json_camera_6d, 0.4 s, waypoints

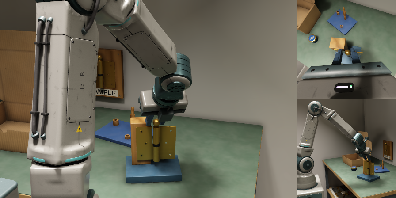R 18 56 1109, -18 51 84, 97 -7 25, 27. Base. Camera 1494, -1 -93 -38
{"arm": {"position": [0.018, 0.056, 1.109], "rotation": [-0.186, -0.859, 0.477, 0.966, -0.072, 0.247], "gripper": 0.027}, "base": [0.000, 0.000, 0.000]}

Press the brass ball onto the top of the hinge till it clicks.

{"arm": {"position": [0.023, 0.045, 1.090], "rotation": [-0.184, -0.859, 0.478, 0.966, -0.069, 0.247], "gripper": 0.027}, "base": [0.000, 0.000, 0.000]}
